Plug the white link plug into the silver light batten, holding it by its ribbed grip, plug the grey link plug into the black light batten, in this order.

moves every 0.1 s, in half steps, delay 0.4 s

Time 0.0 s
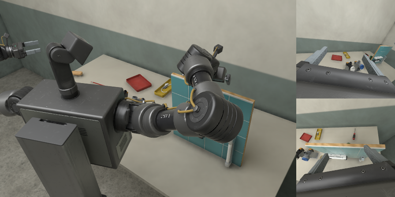C536 R555640467530573561590499457110e531594362 L338638579591507542542499409110e271667494

hold
B501500497
B502500488
B504500476
R502500500 L504500502 B506500464
B508500453
R502502498 B510500445
L504500500 B511499437
R500500498 B512499430
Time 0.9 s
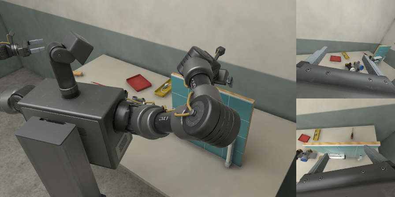C536 R557640461533573560588499453110e529594359 L346638584593507537538499407110e274667500

R502500498 B513499427
B514499424
B514499424
B513499426
B512499430
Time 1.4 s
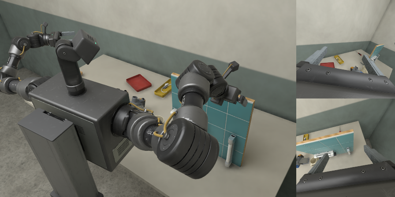C536 R563640432546573550575499434110e513595340 L387638601599507515515499401110e296667534

B512499435
B511499442
B509499451
R500500502 B507500460
L496500500 B505500471
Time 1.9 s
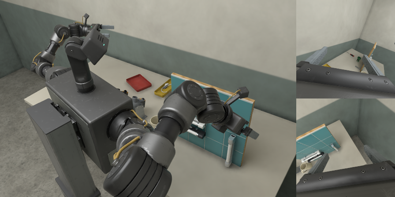C536 R562641397558573535553499415110e488595322 L441638609599507486487499401110e334667571

B503500483
R500498502 L494498501
hold
hold
hold
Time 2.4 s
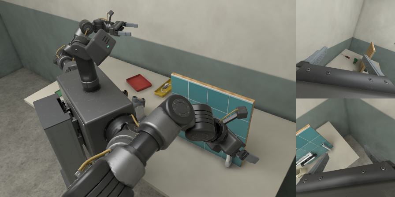C536 R558641379563573526540499408110e470595315 L470638606596507472472499404110e362667587

hold
L508522501506500501494
L518548502512500499484
L528576505520502500500
L533592508524502501479
L535598508526502503500
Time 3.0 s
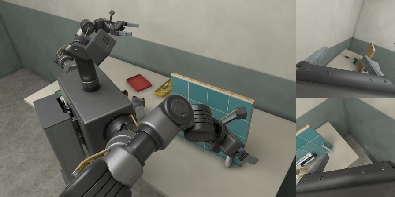C536 R557640378563573526539499408110e470594315 L471638606595507471471499404110e364667588

L538600506525502507491
L538600506525502511500
L540598506525502515490
L534586506520500516500
L528572505516500516500e524474517
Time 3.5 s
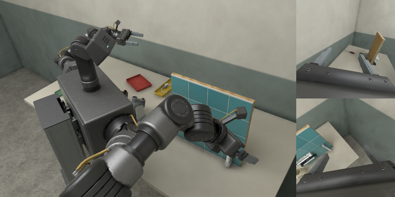C536 R557640378563573526539499408110e470594315 L478657608595513471469515406084e364668587

L523564507514500516491e531512511
L525570509518500522500e547538513
L529584507519500530500e561546515
L533592508520500536493
L533596508522500543500
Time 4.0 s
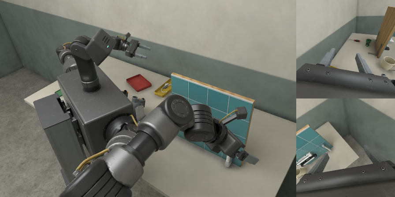C536 R557640378563573525539499408110e470594315 L486679609592528473465529411065e368659591

L531596507523500547495
L529592507523500551500
L525588507520498553494
L523582509519498550500e608494508
L519580508519498550496e608476506
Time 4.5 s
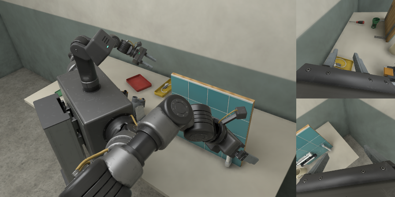C536 R557640378563573526539499408110e470594315 L494703611580557480456533417049e385670595

L517578508519496550500e615476498
L513582509519496550500e618480489
L509594509517496548500e619482481
L505588511514496540500e603484477
L501568508509496527500e575492478
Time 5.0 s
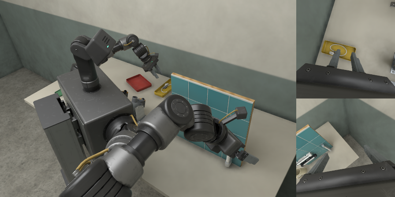C536 R557640378563573525539499408110e470594315 L500723613550586492444525421034e413670598

L500542504506496515500e544496485
L498520502e521498494
L498510500e508492501
L500504500500500500500
hold
